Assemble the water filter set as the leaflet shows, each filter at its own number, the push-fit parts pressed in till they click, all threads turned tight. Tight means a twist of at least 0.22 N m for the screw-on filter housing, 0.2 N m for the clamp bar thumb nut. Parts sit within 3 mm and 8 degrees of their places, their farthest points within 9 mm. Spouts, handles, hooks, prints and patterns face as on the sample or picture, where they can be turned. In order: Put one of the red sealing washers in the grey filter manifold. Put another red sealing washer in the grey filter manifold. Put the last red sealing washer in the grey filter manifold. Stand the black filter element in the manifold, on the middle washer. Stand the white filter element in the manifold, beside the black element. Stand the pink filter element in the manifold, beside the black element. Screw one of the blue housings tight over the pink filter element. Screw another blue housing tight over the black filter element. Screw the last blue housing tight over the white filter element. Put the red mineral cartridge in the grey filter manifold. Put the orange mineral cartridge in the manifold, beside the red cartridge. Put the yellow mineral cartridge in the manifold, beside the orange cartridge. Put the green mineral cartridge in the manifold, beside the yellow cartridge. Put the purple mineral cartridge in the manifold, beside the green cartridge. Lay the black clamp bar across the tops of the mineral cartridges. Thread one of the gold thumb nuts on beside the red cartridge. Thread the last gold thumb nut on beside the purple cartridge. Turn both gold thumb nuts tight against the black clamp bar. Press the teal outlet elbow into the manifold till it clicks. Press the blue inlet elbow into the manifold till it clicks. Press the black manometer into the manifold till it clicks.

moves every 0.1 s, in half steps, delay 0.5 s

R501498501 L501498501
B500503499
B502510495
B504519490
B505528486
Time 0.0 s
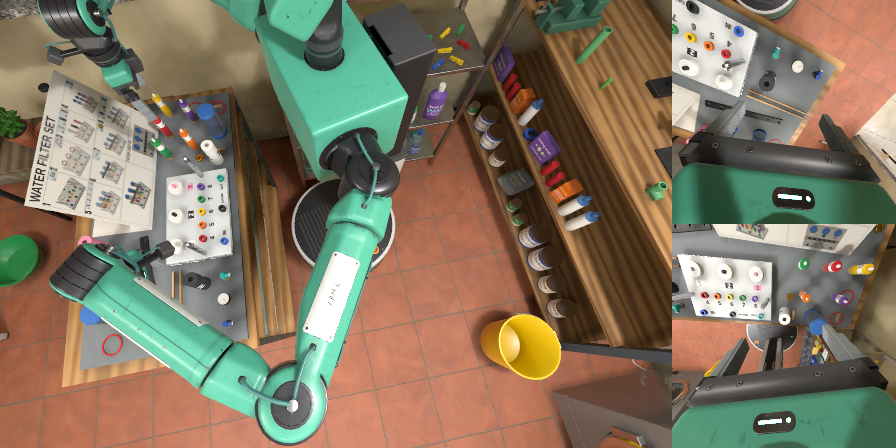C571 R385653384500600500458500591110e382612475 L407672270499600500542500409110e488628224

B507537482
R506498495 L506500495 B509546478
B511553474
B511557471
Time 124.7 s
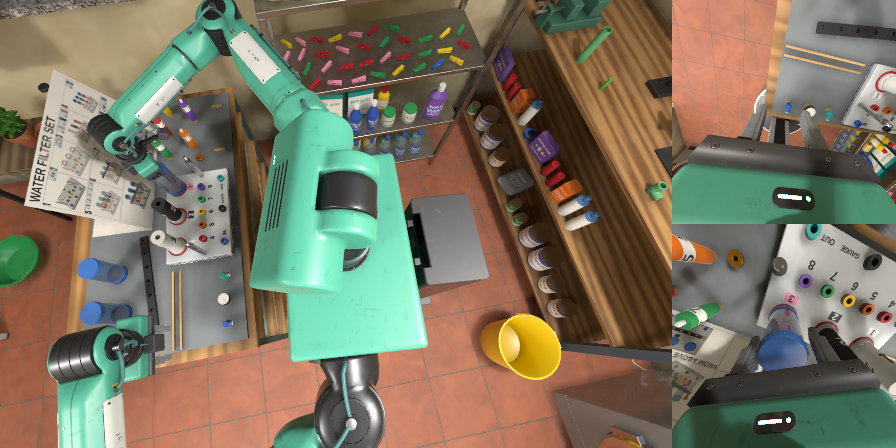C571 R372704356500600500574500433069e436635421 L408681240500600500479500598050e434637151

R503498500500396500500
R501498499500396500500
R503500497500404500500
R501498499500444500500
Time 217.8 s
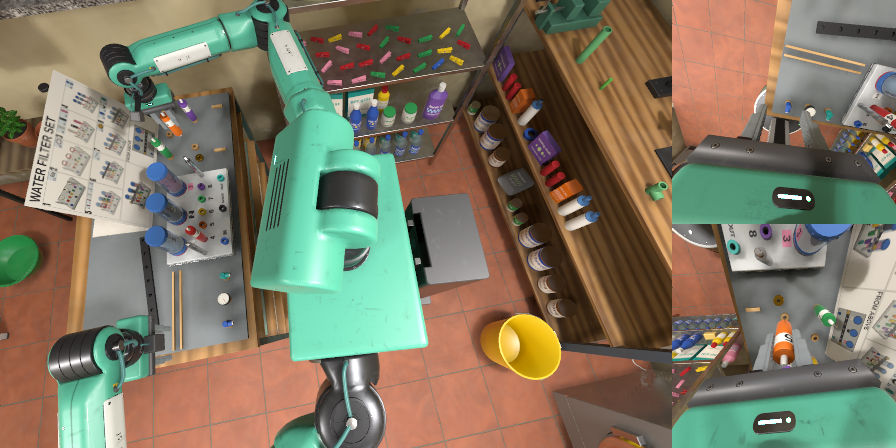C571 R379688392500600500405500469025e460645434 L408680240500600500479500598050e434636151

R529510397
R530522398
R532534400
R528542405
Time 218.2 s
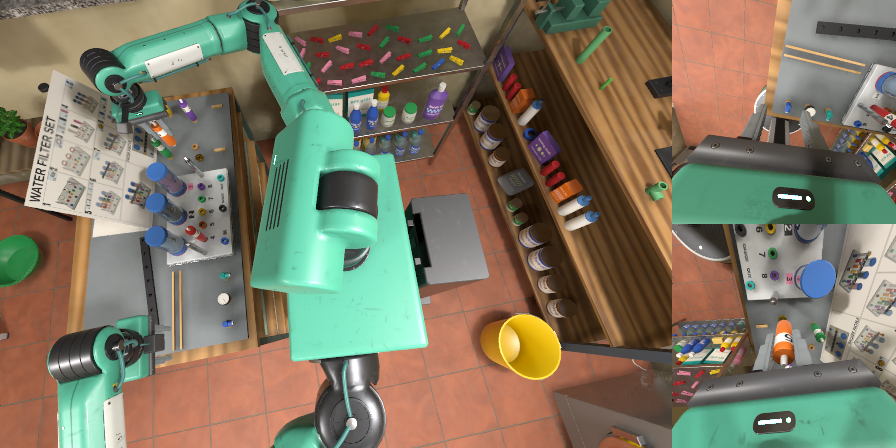C571 R384677373500600500405500469025e453644431 L408680240500600500479500598050e434636151

R527550412e447518459
R525562422e454524460
R522568435
R517568450
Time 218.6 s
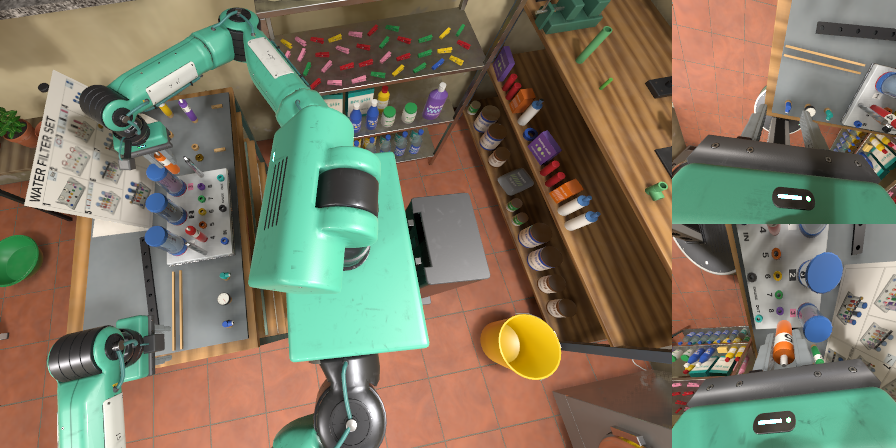C571 R390680351500600501405500469025e442645425 L408681240500600500479500598050e434636151

R512564468
R507546483
R505528493
hold
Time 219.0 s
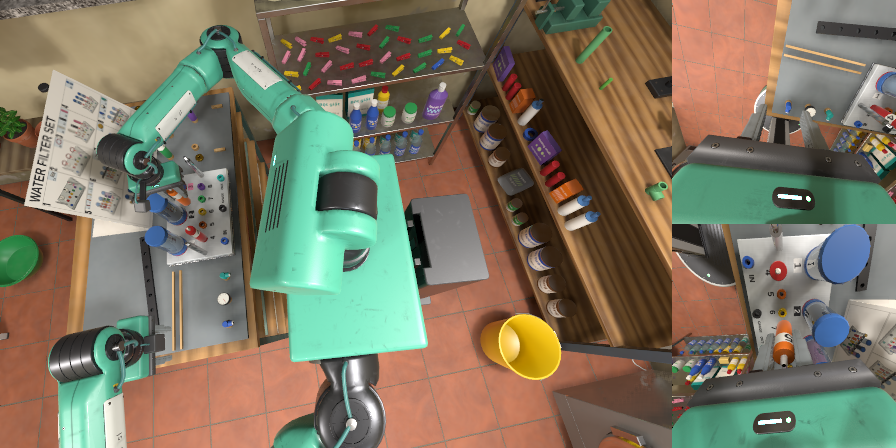C571 R395691333500600501405501469025e431650416 L408681240500600500479500598050e434636151

hold
R503498500
hold
hold
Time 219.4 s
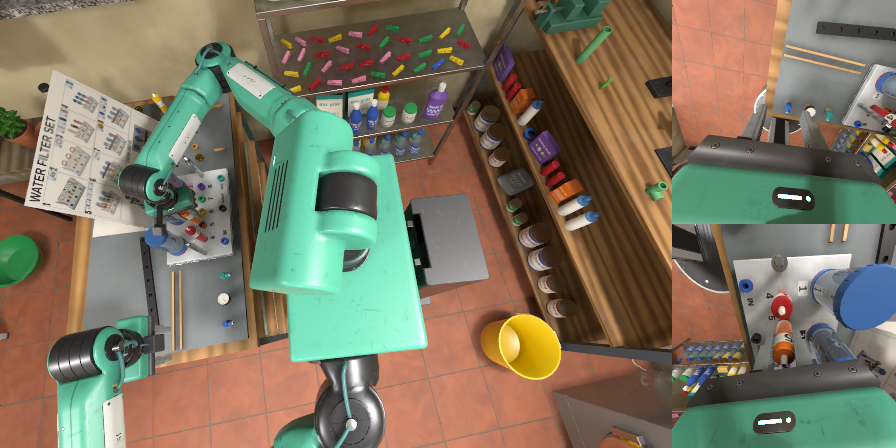C571 R398705325501600501405501469025e427657411 L408681240500600500479500598050e434636151

hold
R501498501
hold
hold
hold
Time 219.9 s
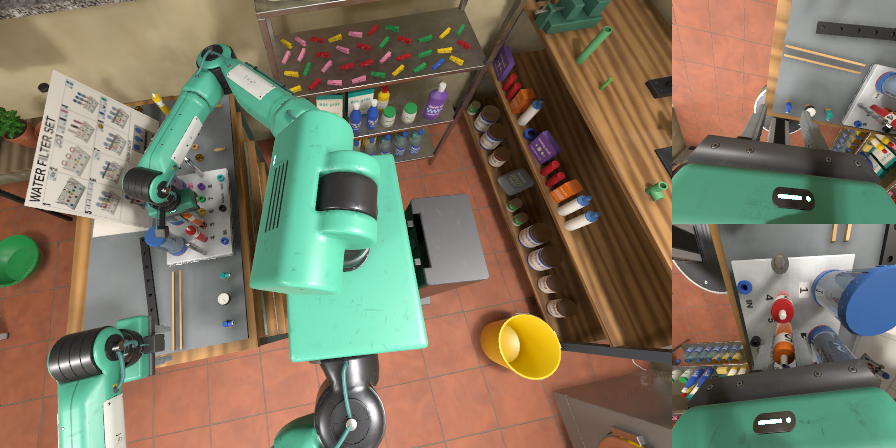C571 R398706325500600501405501469025e427657411 L408681240500600500479500598050e434636151

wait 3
R503502497
R503508497
R501512499
R501512499
R501512499
R503512500
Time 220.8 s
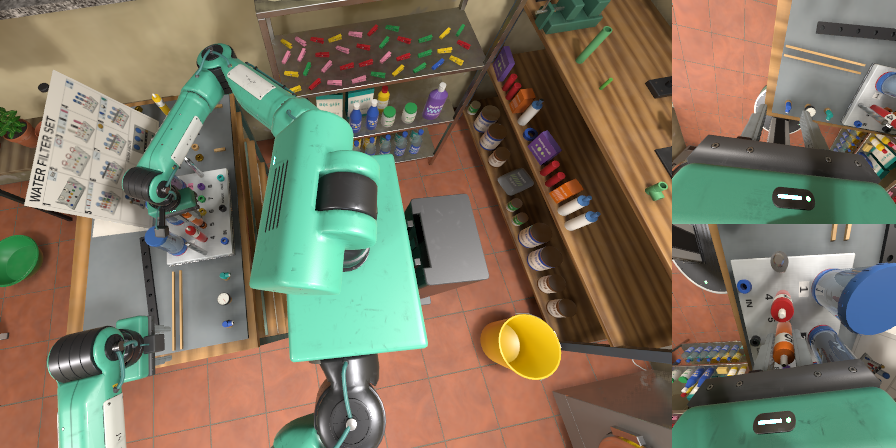C571 R398707325500600501405501469025e427658412 L408680240500600500479500598050e434636151

R503510500
hold
hold
R503514500
